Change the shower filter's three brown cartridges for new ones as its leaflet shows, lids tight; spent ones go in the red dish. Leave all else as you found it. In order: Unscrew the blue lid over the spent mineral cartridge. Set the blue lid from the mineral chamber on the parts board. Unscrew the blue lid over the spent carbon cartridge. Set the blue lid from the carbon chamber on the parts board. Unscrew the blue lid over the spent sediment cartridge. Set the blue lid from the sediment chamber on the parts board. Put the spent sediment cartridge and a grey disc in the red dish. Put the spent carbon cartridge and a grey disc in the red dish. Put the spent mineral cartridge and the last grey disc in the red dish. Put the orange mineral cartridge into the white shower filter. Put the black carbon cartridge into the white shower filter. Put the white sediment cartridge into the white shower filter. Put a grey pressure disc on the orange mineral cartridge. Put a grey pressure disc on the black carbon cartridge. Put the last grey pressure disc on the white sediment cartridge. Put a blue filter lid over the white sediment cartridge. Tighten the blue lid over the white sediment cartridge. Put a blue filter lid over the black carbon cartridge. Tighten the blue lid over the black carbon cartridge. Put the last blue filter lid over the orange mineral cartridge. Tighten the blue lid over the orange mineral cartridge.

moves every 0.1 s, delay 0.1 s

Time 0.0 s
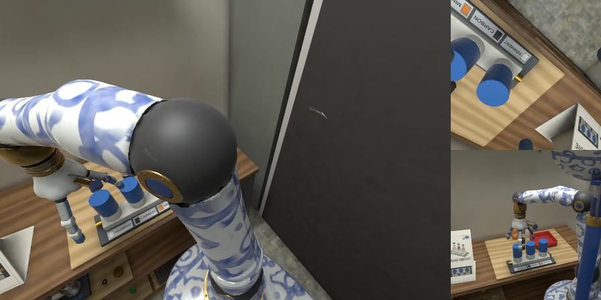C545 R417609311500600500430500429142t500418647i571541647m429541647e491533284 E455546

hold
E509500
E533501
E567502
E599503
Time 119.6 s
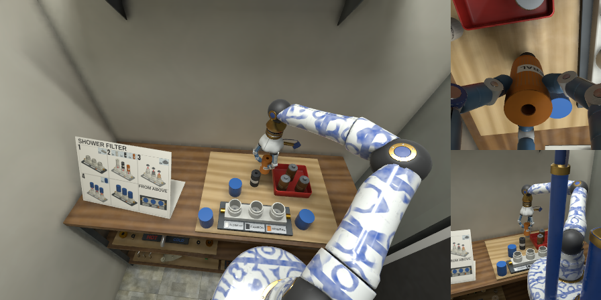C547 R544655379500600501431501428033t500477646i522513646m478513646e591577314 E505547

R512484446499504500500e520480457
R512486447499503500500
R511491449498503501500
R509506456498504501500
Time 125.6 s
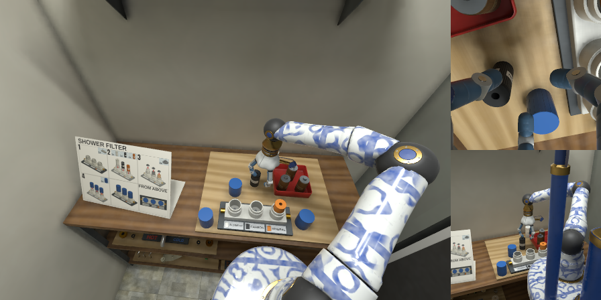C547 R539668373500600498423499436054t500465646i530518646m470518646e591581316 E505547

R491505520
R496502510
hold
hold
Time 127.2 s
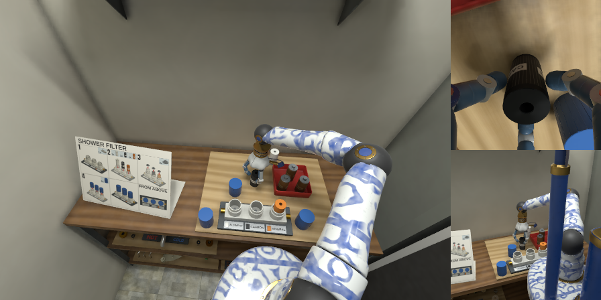C547 R536684384500600500423500437043t500471646i526515646m474515646e585592326 E505547

Rt500504500i497498500m503498500
Rt500504500i496498500m503498500
R500499499t500500501i500500501m500501500
R500493499t500508497i490494496m510495496
R500486499t500516493i480488490m520489491
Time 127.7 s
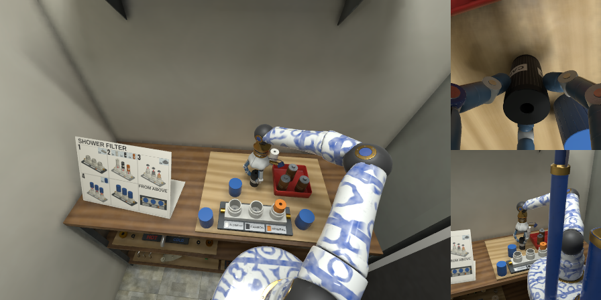C547 R536684384500600500423500437038t500474647i524514647m476514647e585592326 E505547

R499474495t500521489i474485484m526485485
R499464489i475486485e504478488
R498463476m525485486e509475482
R497468465t500519491i476486487e511473477
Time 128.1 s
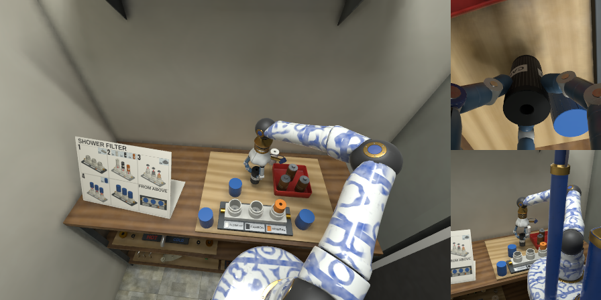C547 R535673381500600500423500437033t500477646i521512645m478513646e586585323 E505547

R496475458e510474475
R495480454e510476474
R495483452e509477473
R495484453e508479473
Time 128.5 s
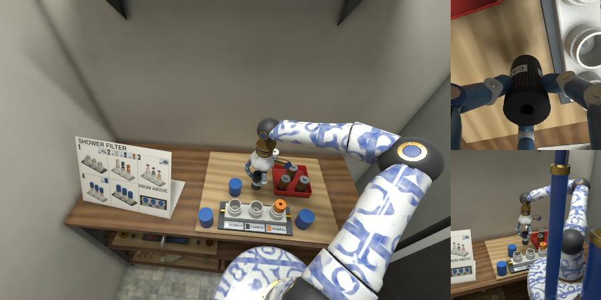C547 R534662364500600501423501437033t500477646i521512646m478513646e591573312 E505547

R496487458
R497490466
R497498478
R498506488i476487486
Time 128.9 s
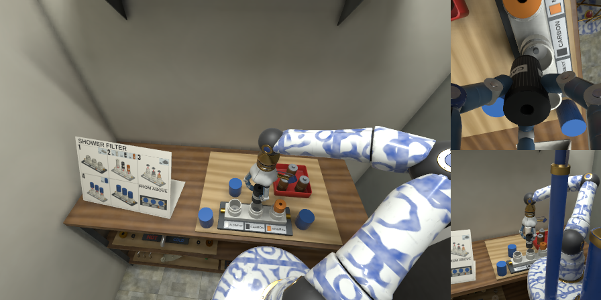C547 R532656346500600501423501437033t500477646i521512646m478513646e593565301 E505547

hold
hold
R500500500
hold
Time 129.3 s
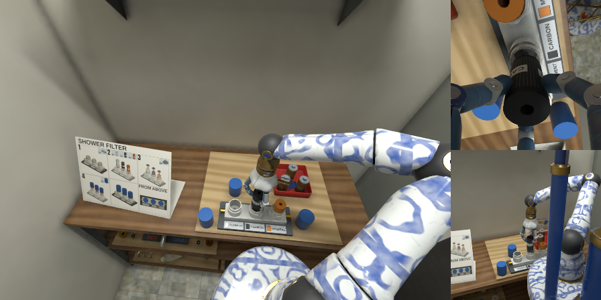C547 R532658343500600500423500437033t500477646i521513645m478513646e593565300 E505547

R500501500
R502504500
R503509500
R501511500
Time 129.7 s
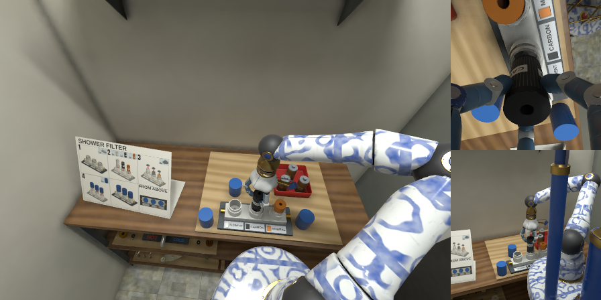C547 R532659343500600500423500437033t500477646i521513645m478513646e594565300 E505547

R500511499
hold
R500502500
R500500500i475488486m525484485
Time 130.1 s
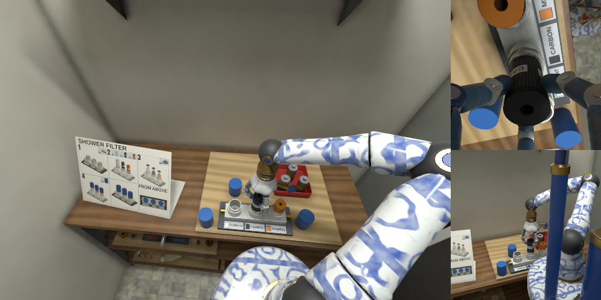C547 R532663342500600500423500436033t500477646i521513645m478513646e594566302 E505547

hold
hold
R500502500t500516493i479489489m522486488
R500506500t500512495i484491492m518489491
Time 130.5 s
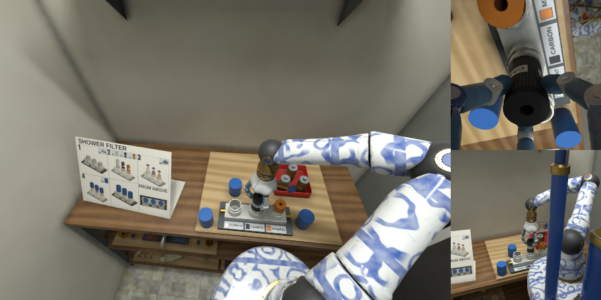C547 R532663343500600500423500437033t500477646i521513645m477513646e594566302 E505547

R500508500
R500507500
R500504500
hold
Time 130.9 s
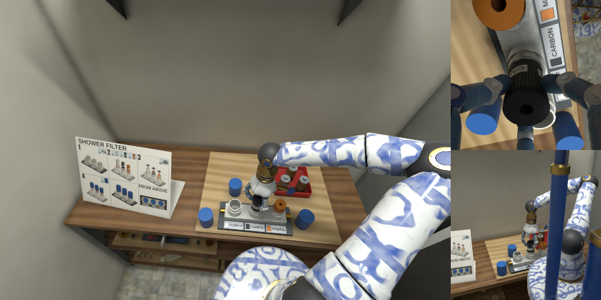C547 R532667343500600500423500437034t500476646i521513645m477513646e593567303 E505547

hold
R500504500
R500509500e502507505
R500513500
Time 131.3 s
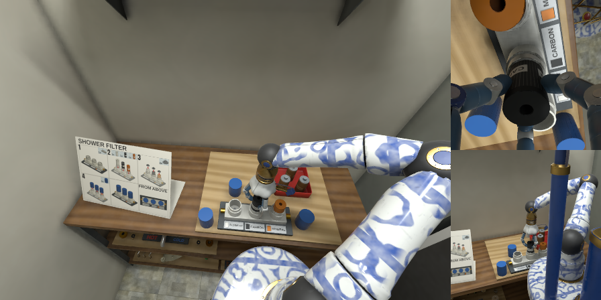C547 R532669343500600500423500436034t500476646i521513645m477513646e594569305 E505547

R500515499
R500512499t500514494i482491492m520489490
R500508500t500512495i485493493m516491492
Rt500504499i495497498m506497498
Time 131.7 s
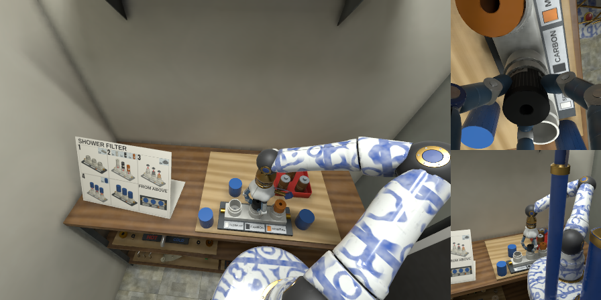C547 R532674342500600500423500436034t500476646i521513646m477513646e594571307 E505547

Rt500499500i501500500m499500500
Rt500498500i501500500m499500500
Rt500498500i501501500m499501500
Rt500498500i502501500m498501500
Rt500494500i505503500m495503500
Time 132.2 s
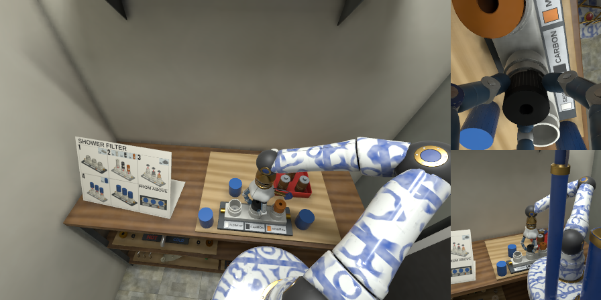C547 R532674343500600500423500437038t500474646i523514646m475514646e593571307 E505547

Rt500493500i506504500m494503500
Rt500494500i505503500m496502500
hold
Rt500498500m500501500
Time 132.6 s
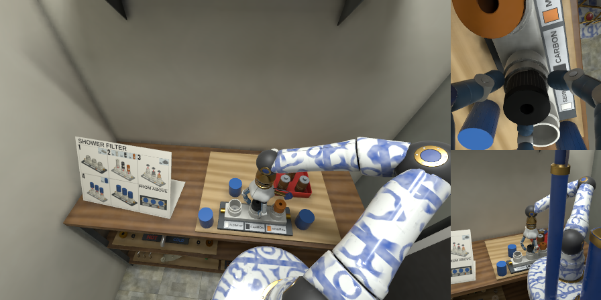C547 R532674343500600500423500437051t500467646i529517646m470517646e593571307 E505547

hold
hold
R500493500
R500485500
R501475501
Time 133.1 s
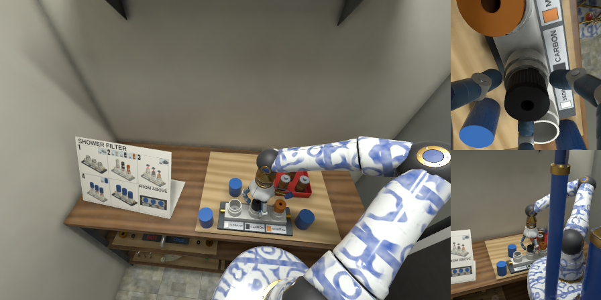C547 R532672342500600500423500436053t500465646i530518646m470517646e593571307 E505547

R502470504e502490487
R505479513500498500500e504499495
R509491524500496500500e503508504
R514500536499494500500
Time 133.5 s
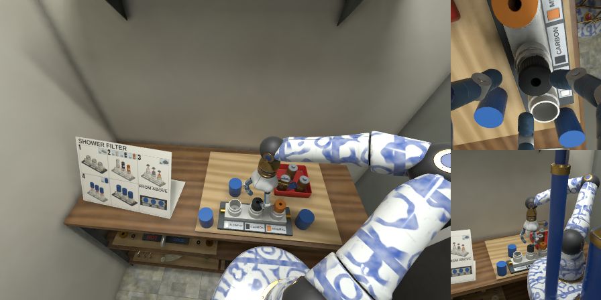C547 R534662348500600500425500434053t500465646i530518646m470517646e595569303 E505547

R517505544500493500500
R519507548501492500500
R520507549501492499500e498522520
R520507549501492499500e496524521
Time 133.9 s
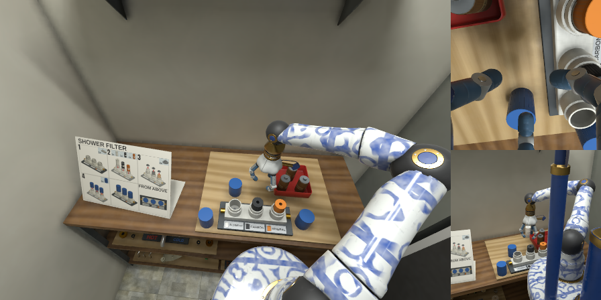C547 R542664368500600499433499426053t500465646i530518646m470517646e594578311 E505547

R519507549501492499500e493524522
R519507549501493499500
R519508549502493500500
R519507550502492500500
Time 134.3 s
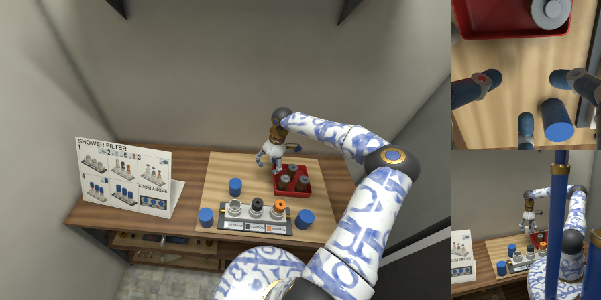C547 R550667387499600498440498420053t500465646i530518646m470517646e591586319 E505547

R520507549502492499500
R519507548502493499500e474527526
R517506544502493499500e471527524
R512505532501495499500
